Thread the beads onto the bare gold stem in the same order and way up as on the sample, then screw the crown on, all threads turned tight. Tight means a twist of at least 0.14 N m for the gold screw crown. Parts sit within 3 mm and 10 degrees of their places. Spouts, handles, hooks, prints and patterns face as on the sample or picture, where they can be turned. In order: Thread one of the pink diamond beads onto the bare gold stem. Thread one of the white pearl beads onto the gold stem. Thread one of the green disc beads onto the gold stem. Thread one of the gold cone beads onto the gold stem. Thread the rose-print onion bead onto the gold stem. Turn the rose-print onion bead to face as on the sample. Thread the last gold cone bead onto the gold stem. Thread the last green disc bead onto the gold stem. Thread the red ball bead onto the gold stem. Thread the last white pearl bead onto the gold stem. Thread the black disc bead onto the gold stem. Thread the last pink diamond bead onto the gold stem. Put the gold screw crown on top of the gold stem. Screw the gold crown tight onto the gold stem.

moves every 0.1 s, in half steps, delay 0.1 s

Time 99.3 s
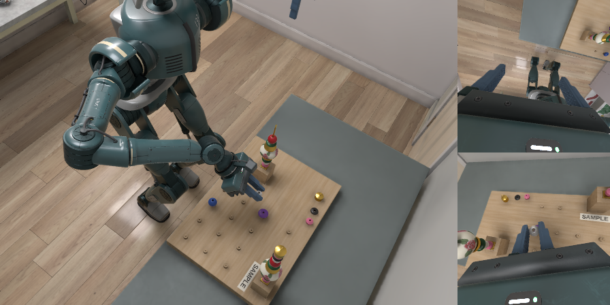C556 R539739381568571482474500403020e429687377 L565668494501600500443500418110e545644561

R486436572e500470507
R486436572e503466509
R486434572e508462513
R493432569e515458514
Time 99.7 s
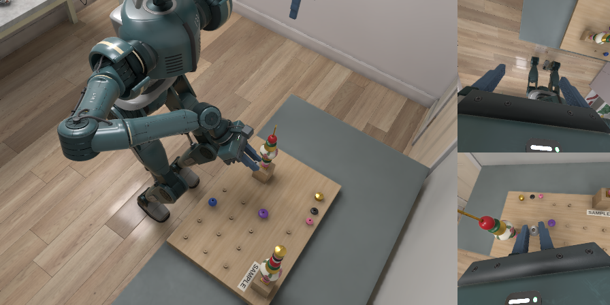C556 R536725397568571481474500403020e429681379 L565668494501600500443500418110e545644561

R502430566e525454516
R518428557e535452520
R531428544e541452525
R536444528
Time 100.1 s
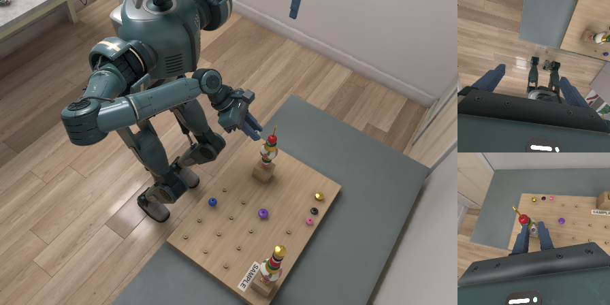C556 R536710411568571481474500403020e434671383 L564668494501600500443500418110e545644561

R535462513
R521480501
R508492498
hold
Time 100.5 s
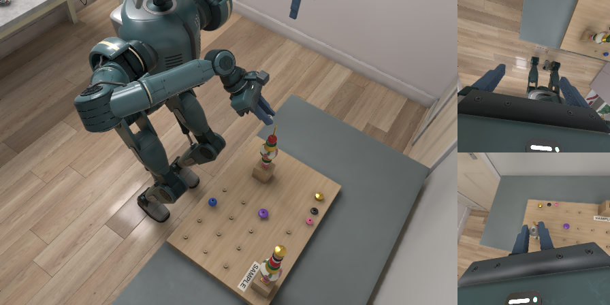C556 R543701415568571482474500403020e441665386 L565668494501600500443500418110e545644561

hold
hold
R514502497
R526504493
R527508491
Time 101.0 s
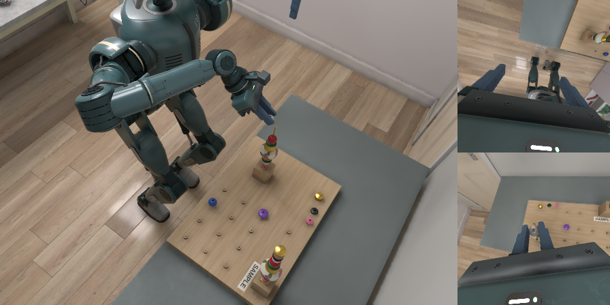C556 R544701415568571482474500403020e442665386 L564668494501600500443500418110e545644561

R520510494
R511512498
R503512499
R499520502
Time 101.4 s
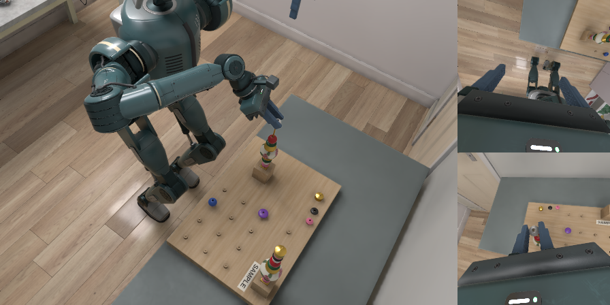C556 R548703414568571482474500403020e446666386 L565668494501600500443500418110e545644561

R500528500
R498542499e502510494
R498550499e502512494
R498542499
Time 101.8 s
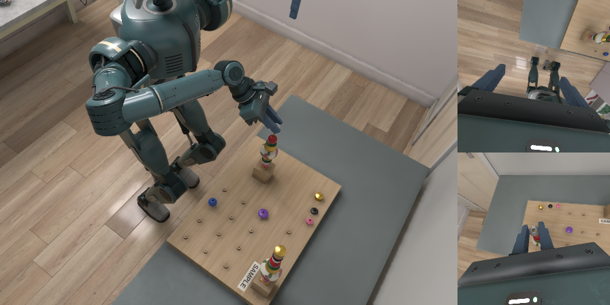C556 R548709414568571482474500403020e446668385 L565668494501600500443500418110e545644561

R499530502500500500510
R499514502
hold
hold
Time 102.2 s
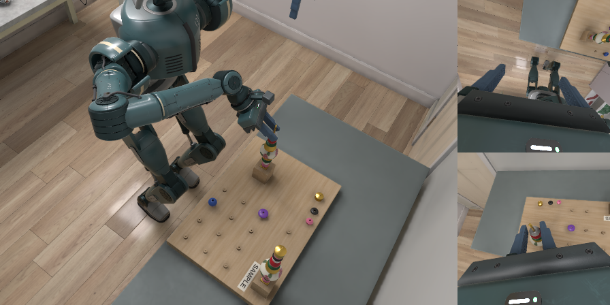C556 R548716414568571482474500403030e447670385 L565668494501600500443500418110e545644561

hold
hold
R478488505
R458480506500498500506
R455494480500492500500
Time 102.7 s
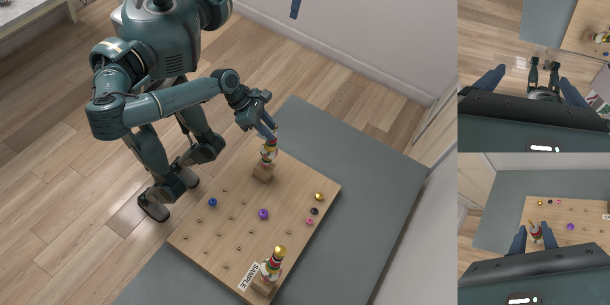C556 R545714414568571482475500403032e445670384 L565668494501600500443500418110e545644561

R468516450500484500500
R494540429502478501500e448544478
R517554423500476500500
R537564429500478500500
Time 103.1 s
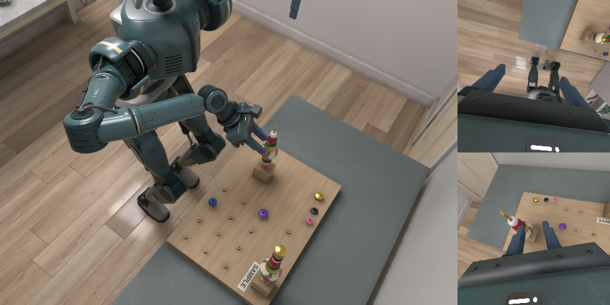C556 R541719403570571491487500401036e433676380 L564668494501600500443500418110e545644561

R548568438500478500500
R559570450498480499500
R568570461498482499500
R574568467500484500500
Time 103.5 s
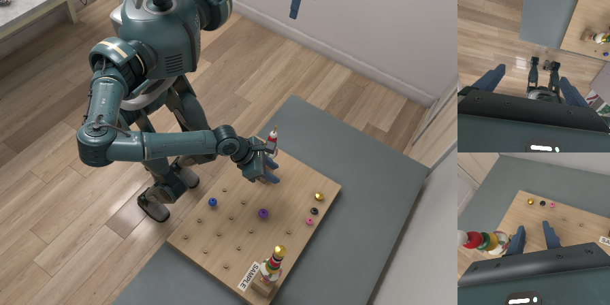C556 R552734390570571502503500400036e438685378 L564668494501600500443500418110e545644561

R576568471500486500500
R577568474498486499500
R579568478498486499500
R584564485498490499500
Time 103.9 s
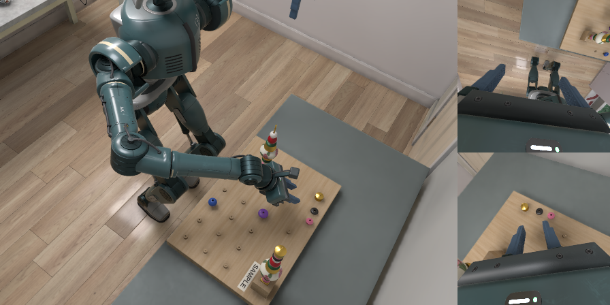C556 R568749384570571510515500401036e454696379 L565668494501600500443500418110e545644561

R587558495500494500500
R574544503
R557528508
R533512507499502497500
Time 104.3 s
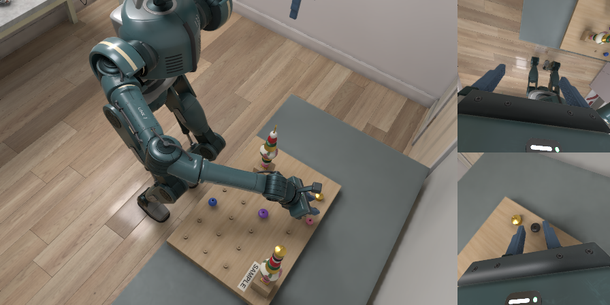C556 R585761382569571513519500402036e473709387 L565668494501600500443500418110e545644561

hold
R502500501
hold
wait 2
R502518501
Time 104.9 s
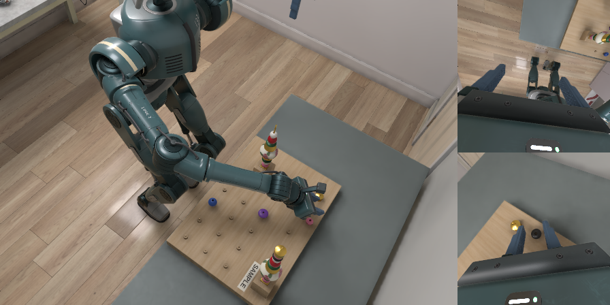C556 R588762383570570513518500402036e477711390 L565668494501600500443500418110e545644561

R502536501
R502538501
R500526500
R499514502
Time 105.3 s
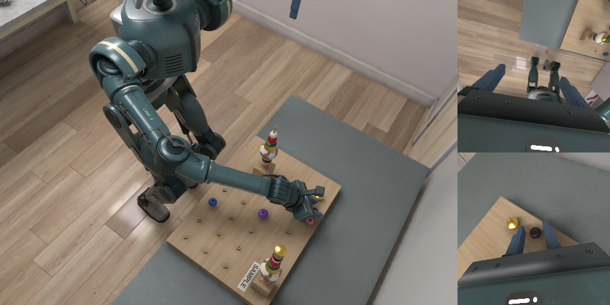C556 R588768383570570513518500402036e478714391 L565668494501600500443500418110e545644561

hold
hold
R500500500499500502497
hold
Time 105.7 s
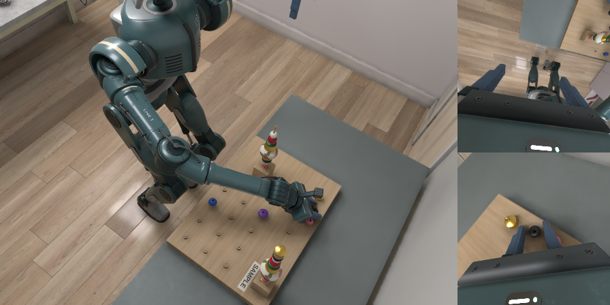C556 R588769383570570513518500402036e478715391 L565668494501600500443500418110e545644561

hold
R500500500500500500497
hold
R500500500500500500497
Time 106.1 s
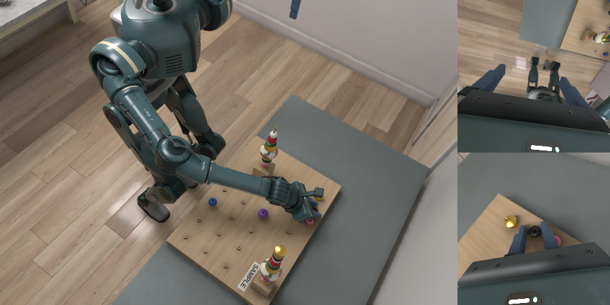C556 R588769383569571512518500402030e478715391 L565668494501600500443500418110e545644561

hold
R500500500500500500497
hold
R500500500500500500497
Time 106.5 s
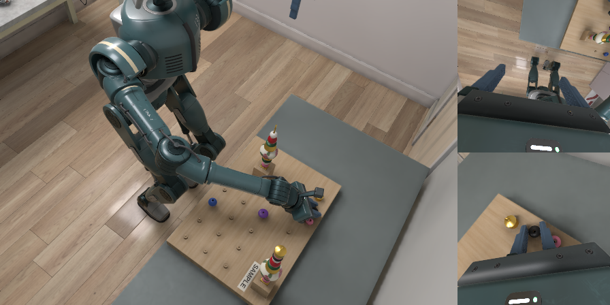C556 R588769383569571512518500402024e478715391 L565668494501600500443500418110e545644561

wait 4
R500476500
R497452501
R482434505500502500500e475446476
R464426508500504500500
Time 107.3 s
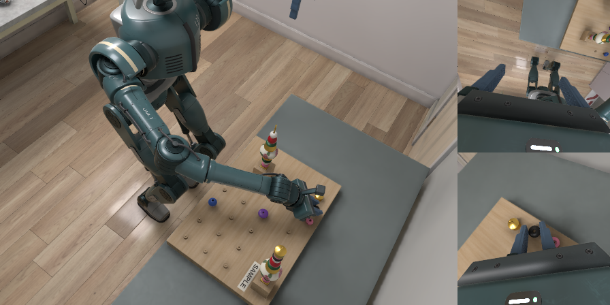C556 R588764383570571512518500402024e477712390 L565668494501600500443500418110e545644561

R449420512501506498500
R440420518502508501500
R438420519502508501500
R438420519500508500500
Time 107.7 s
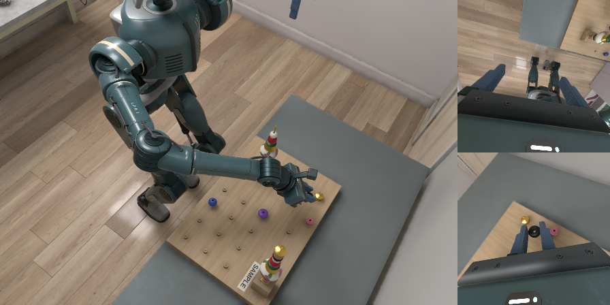C556 R578747386570571509513500401024e465696383 L565668494501600500443500418110e545644561

R438420519500508500500
R438418519502508501500
R438420519502508501500
R438420519500508500500e441456502
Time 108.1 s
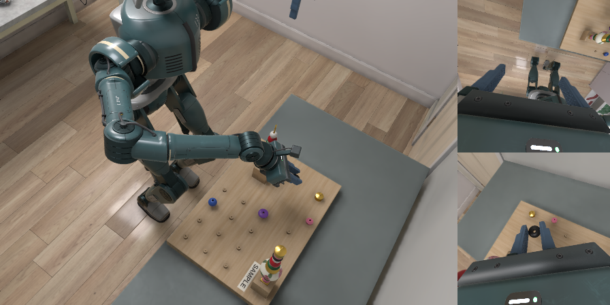C556 R563730390571570504506500400024e450684380 L565668494501600500443500418110e545644561

R438418519499508502500
R438420522501508503500
R442422531502512501500
R450430544502516501500
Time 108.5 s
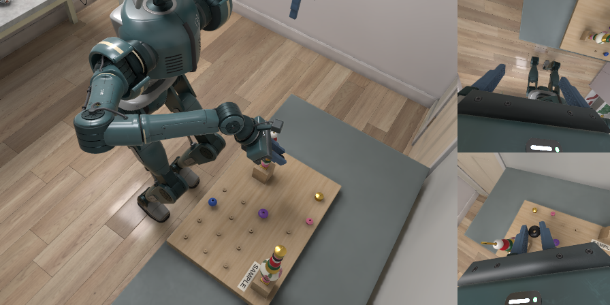C556 R549712394571571500500500400024e437676380 L565668494501600500443500418110e545644561

R466446566500522500500
R485468581499528502500e520438532
R501488572499526502500
R508500553500518500500
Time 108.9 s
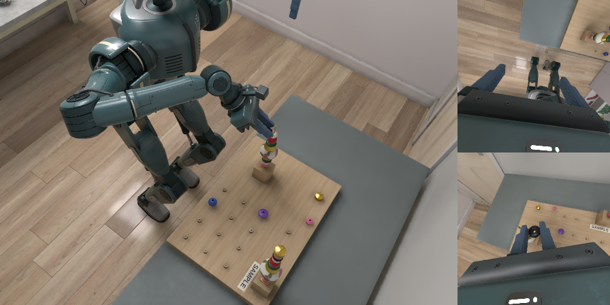C556 R541701408570571488483500401024e434666385 L564668494501600500443500418110e545644561

R506504528
R502502508502504501500
R501500503
hold
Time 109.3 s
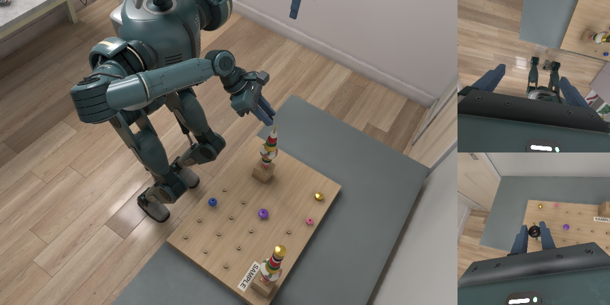C556 R542701415568571482474500403024e439661389 L565668494501600500443500418110e545644561

hold
hold
R515502495
R529504493
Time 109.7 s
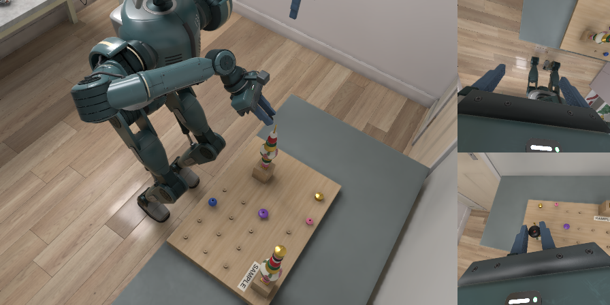C556 R543701415568571482474500403024e440661389 L564668494501600500443500418110e545644561

R528508494
R519510496
R511512498
R504514498
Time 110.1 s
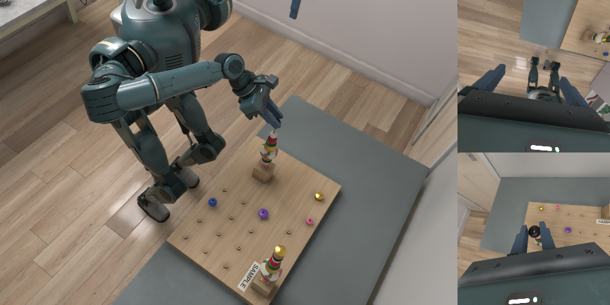C556 R548703414568571482474500403024e444661389 L565668494501600500443500418110e545644561

R500518500
R498522499
R498524499
R498524499e499502497
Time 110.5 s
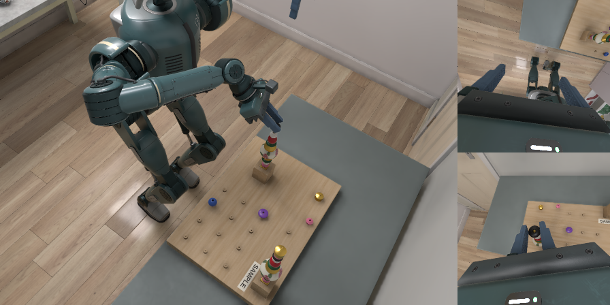C556 R548707414568571482474500403024e445662388 L565668494501600500443500418110e545644561

R500522500e501502498
R500520500500498500510e501504498
R500514500
hold
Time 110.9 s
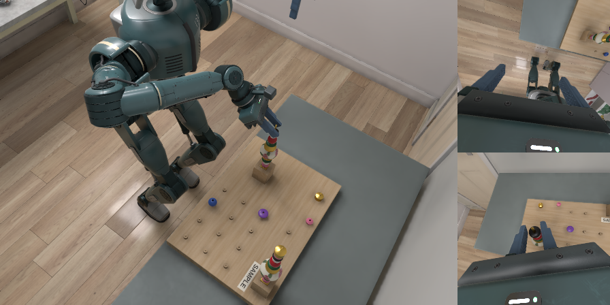C556 R548711414568571482475500403032e445663388 L565668494501600500443500418110e545644561

hold
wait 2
R477490506
R455480507
R458490480
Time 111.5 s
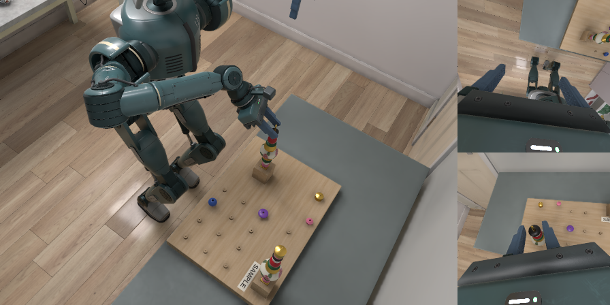C556 R547711414568571482475500403034e444663388 L565668494501600500443500418110e545644561

R477512447500502500500
R503536423
R524548413e493536481
R536558416e512532486
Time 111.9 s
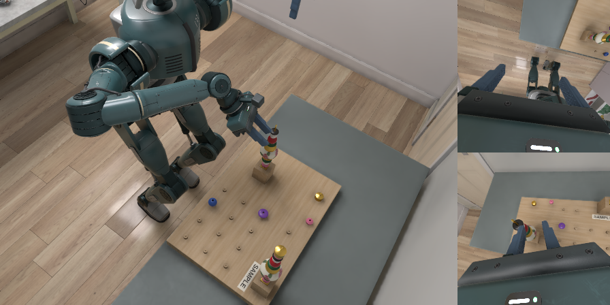C556 R541713405568571482474500403034e436668384 L564668494501600500443500418110e545644561

R544562426e527530489
R553570437e544532491
R560574448e555530496
R565574459e564532501
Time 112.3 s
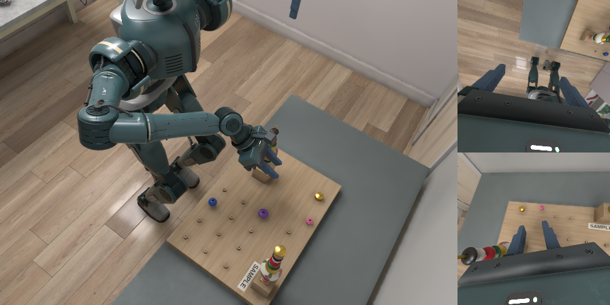C556 R551727388568571482474500403034e441676381 L564668494501600500443500418110e545644561

R568576468e571536505
R571576472e573540509
R571576472e572544514
R572576473e578552520
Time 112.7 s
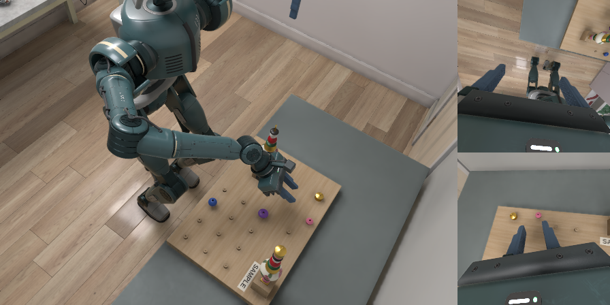C556 R565743380568571482474500403034e457683382 L565668494501600500443500418110e545644561

R571574475e573560524
R558560481e558552524
R540542486499500497500
R524520492
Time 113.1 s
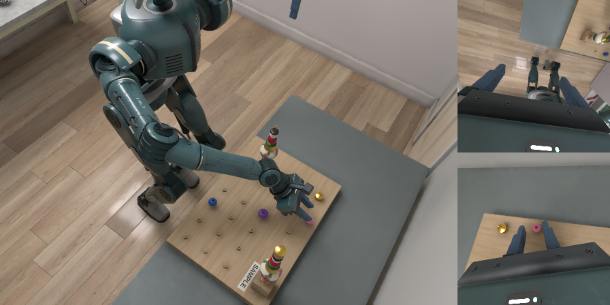C556 R580759374568571482474500403034e472695387 L565668494501600500443500418110e545644561

hold
R503500499
hold
hold
hold
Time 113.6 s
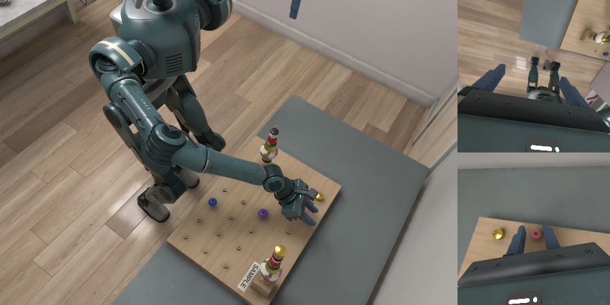C556 R583762373569570482474500403034e474698388 L565668494501600500443500418110e545644561

R499520502
R500538500
R500538500
R500524500
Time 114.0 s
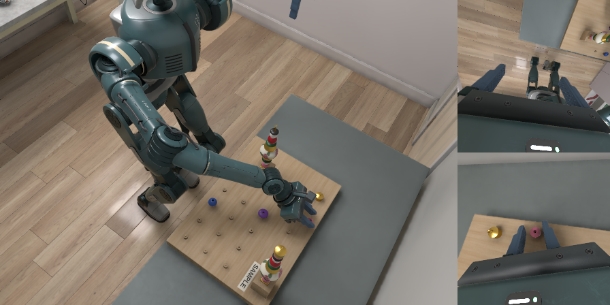C556 R583767373569571482474500403034e475701388 L565668494501600500443500418110e545644561

R500512500
hold
hold
R500500500500500500497
hold
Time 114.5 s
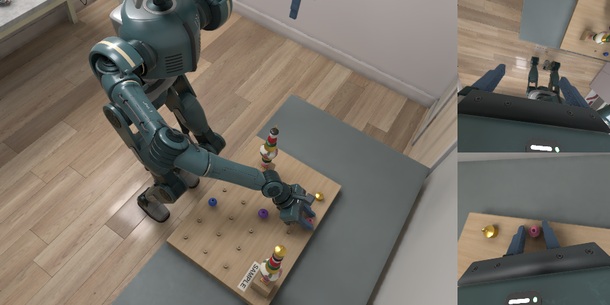C556 R583769373569570482474500403034e476703389 L565668494501600500443500418110e545644561

R500500500500500500497
hold
R500500500500500500497
hold
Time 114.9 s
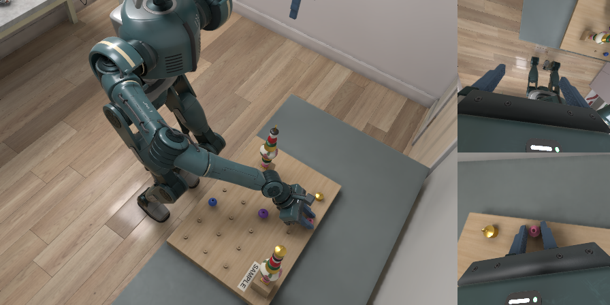C556 R583769373569570482474500403028e476703389 L565668494501600500443500418110e545644561

R500500500500500500497
hold
R500500500500500500497
hold
hold
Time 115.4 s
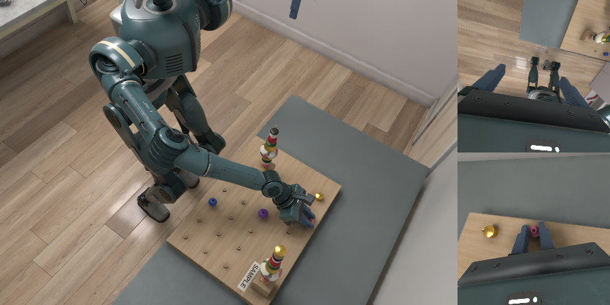C556 R583769373569570482474500403021e476703389 L565668494501600500443500418110e545644561

hold
R500476500
R496452502
R483432508
R466426516e463440483
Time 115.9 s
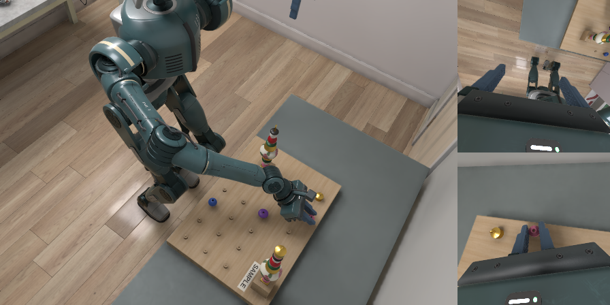C556 R582762373569570482474500403021e475700388 L565668494501600500443500418110e545644561

R451422523
R444422528
R438422529502498501500
R438420529
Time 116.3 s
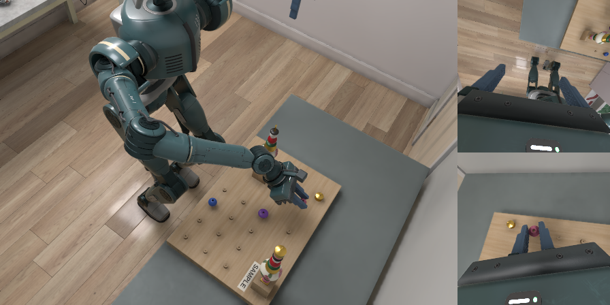C556 R571745378569570482474500403021e463687384 L565668494501600500443500418110e545644561

R440420530
R440422530e437456497
R440422530
R440422530
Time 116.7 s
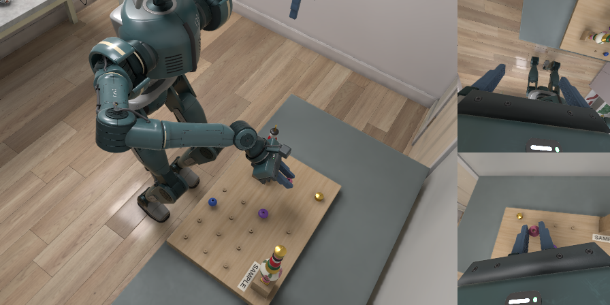C556 R558728385569570482475500403021e449677382 L565668494501600500443500418110e545644561

R440422530
R442420534
R448424547e456470512
R460432562e472464517
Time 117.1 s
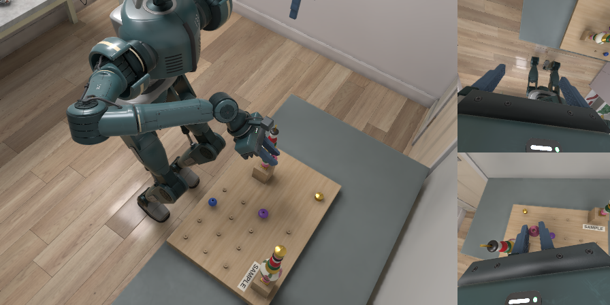C556 R544710392569570482475500403021e435671382 L564668494501600500443500418110e545644561

R479450580
R499468590
R511486579
R515496558
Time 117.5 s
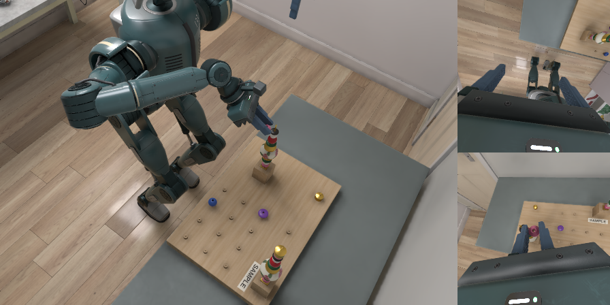C556 R541701409569570482475500403021e434663387 L565668494501600500443500418110e545644561

R511500531
R505500510
hold
hold
hold
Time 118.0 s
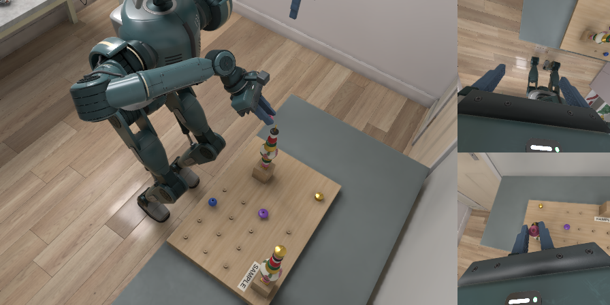C556 R543701415569571482475500403021e439660389 L564668494501600500443500418110e545644561

R515502495
R529504493
R528508494e523494508
R519512496
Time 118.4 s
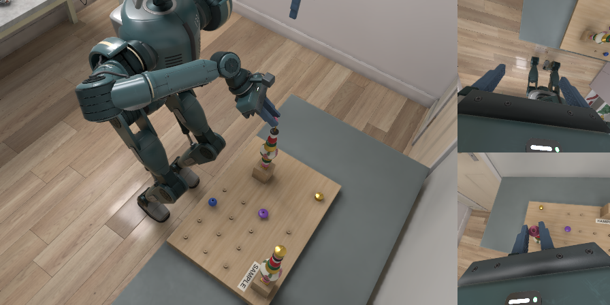C556 R547701414569571482475500403021e442660389 L565668494501600500443500418110e545644561

R508512498
R501514498
R498518499
R498522499
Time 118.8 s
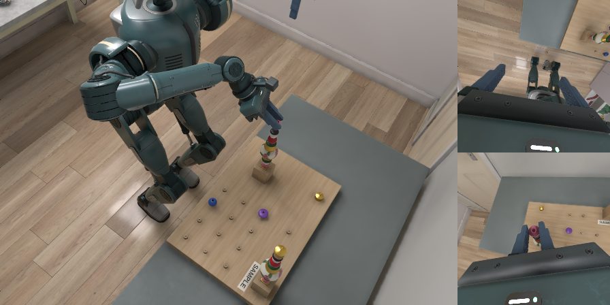C556 R548704414569571482475500403021e444660390 L565668494501600500443500418110e545644561

R500524500
R500522500500500500510
hold
R500504500
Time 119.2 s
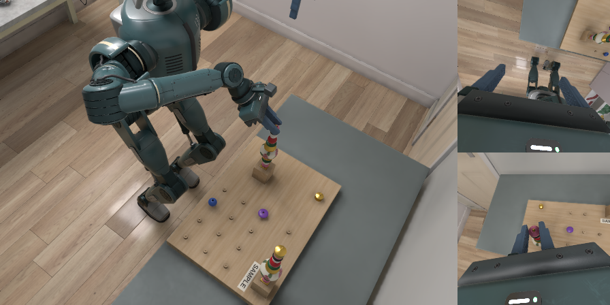C556 R548709414569571482475500403026e445662389 L565668494501600500443500418110e545644561

hold
hold
hold
R477488506
R458478506500500500506
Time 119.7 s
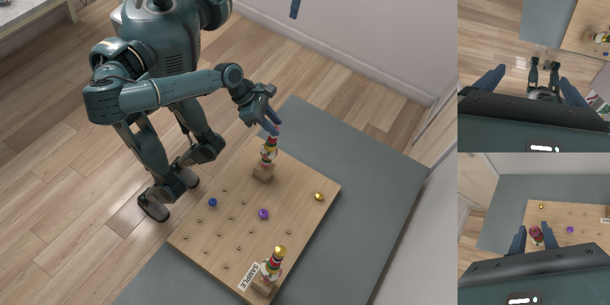C556 R548709414568571482475500403031e445662389 L565668494501600500443500418110e545644561

R467476478500496500500
R488484445500490500500
R516498420500486500500e477530480
R536510411500484500500
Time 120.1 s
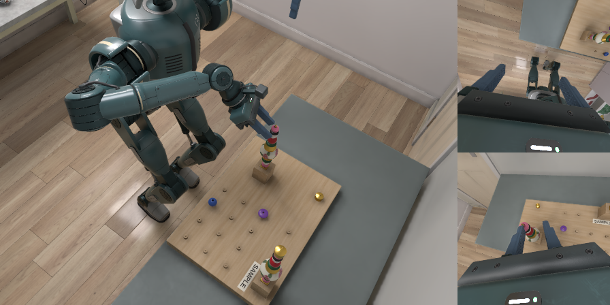C556 R543705407570571486480500402037e436665386 L564668494501600500443500418110e545644561

R551526419500482500500
R559544431498482499500
R566562454498482499500
R568574480498482499500
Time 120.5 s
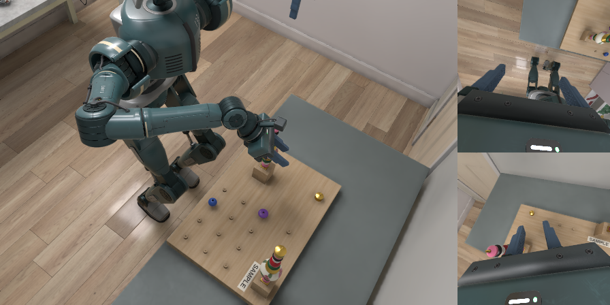C556 R554712390571571495493500400037e440673382 L565668494501600500443500418110e545644561

R567580500498482499500
R566582512498484499500e568538506
R566584517500484500500e570542510
R564586515500484500500
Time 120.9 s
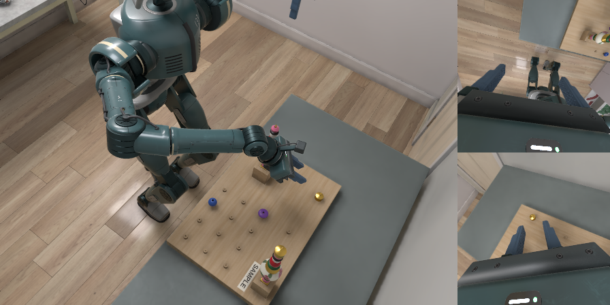C556 R569730390570571504506500400037e454682382 L564668494501600500443500418110e545644561

R564584515498486499500
R563584517498486499500
R563584517500484500500
R561582516500484500500
